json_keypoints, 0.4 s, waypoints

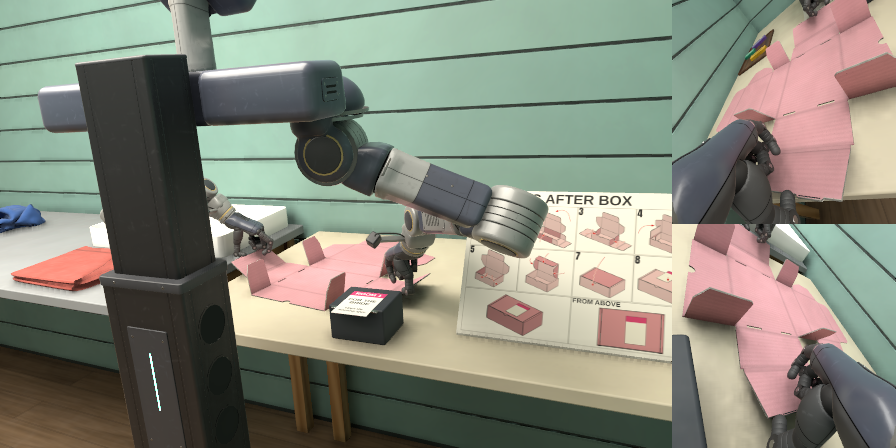R 413 -183 36, 8 5 -100, 74 67 9, 30, tips 14 16 107, 16 76 107, 6 44 74, -10 40 66, -21 39 60. L 546 301 38, 4 -9 -100, -33 94 -9, 29, tips 13 -16 107, 16 -77 108, 6 -44 74, -10 -40 66, -21 -39 60. Base. Camera -767 -640 532, 86 44 -25, 43 -90 -8
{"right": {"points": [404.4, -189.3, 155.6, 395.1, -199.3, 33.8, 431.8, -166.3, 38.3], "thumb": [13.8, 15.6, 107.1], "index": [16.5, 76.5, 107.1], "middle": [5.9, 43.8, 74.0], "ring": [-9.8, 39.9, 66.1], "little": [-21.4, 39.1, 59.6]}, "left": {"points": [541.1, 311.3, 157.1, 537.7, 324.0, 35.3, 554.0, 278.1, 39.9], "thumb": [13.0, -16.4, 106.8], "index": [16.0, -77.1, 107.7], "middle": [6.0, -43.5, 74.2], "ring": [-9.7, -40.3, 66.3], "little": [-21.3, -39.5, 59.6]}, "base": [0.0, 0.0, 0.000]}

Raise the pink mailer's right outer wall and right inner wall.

{"right": {"points": [408.0, -166.3, 174.7, 401.0, -172.2, 53.1, 433.6, -143.4, 57.7], "thumb": [21.3, 20.1, 104.6], "index": [16.5, 76.6, 107.2], "middle": [5.9, 43.7, 73.3], "ring": [-9.9, 39.9, 66.2], "little": [-20.9, 39.0, 59.0]}, "left": {"points": [537.6, 288.7, 173.0, 534.0, 298.2, 51.3, 549.0, 256.0, 55.9], "thumb": [20.9, -20.1, 104.9], "index": [15.5, -77.1, 107.7], "middle": [6.2, -43.5, 73.9], "little": [-21.1, -39.5, 59.7]}, "base": [0.1, -0.2, 0.000]}
